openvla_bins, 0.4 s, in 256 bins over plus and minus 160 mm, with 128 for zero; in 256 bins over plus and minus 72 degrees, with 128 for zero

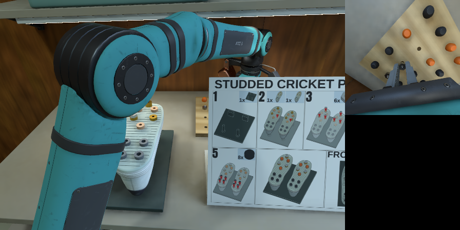R 273 -46 832, 4 83 55, -57 47 -67, 17. Base. Camera 478, -5 -83 -55

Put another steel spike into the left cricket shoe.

118 132 115 132 127 127 26 128 128 128
